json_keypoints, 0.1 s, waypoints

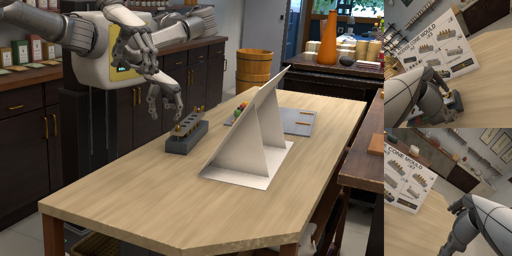R 561 -451 1144, 0 0 -100, 100 0 0, 104, tips 9 -10 133, 25 112 135, 6 113 135, -11 113 131. L 512 -261 960, 0 0 -100, -86 -51 0, 30, tips 13 -19 134, 17 -82 135, 6 -47 80, -11 -44 71. Base. Camera 1300 -1254 1337, -54 78 -31, 81 58 4
{"right": {"points": [561.3, -450.8, 1263.8, 499.2, -451.1, 1143.9, 622.9, -450.6, 1143.6], "thumb": [8.8, -10.0, 133.1], "index": [24.9, 112.3, 134.9], "middle": [6.5, 112.7, 135.3], "ring": [-11.4, 113.1, 131.3]}, "left": {"points": [511.8, -261.1, 1080.1, 490.7, -273.6, 960.0, 533.5, -248.3, 960.1], "thumb": [13.4, -19.0, 133.9], "index": [16.5, -82.4, 134.9], "middle": [6.5, -47.3, 80.3], "ring": [-10.8, -43.7, 71.3]}, "base": [0.0, 0.0, 0.000]}

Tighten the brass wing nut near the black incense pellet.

{"right": {"points": [560.8, -451.3, 1263.9, 498.9, -451.4, 1144.0, 622.6, -451.4, 1143.8], "thumb": [8.8, -9.9, 133.1], "index": [24.9, 112.2, 134.9], "middle": [6.5, 112.7, 135.4], "ring": [-11.4, 113.0, 131.4]}, "left": {"points": [514.4, -254.8, 1088.1, 499.4, -258.8, 968.0, 529.8, -249.6, 968.1], "thumb": [15.8, -32.6, 133.9], "index": [16.6, -69.6, 134.9], "middle": [6.5, -47.3, 80.4], "ring": [-10.8, -43.7, 71.4]}, "base": [-0.3, 0.0, -0.001]}
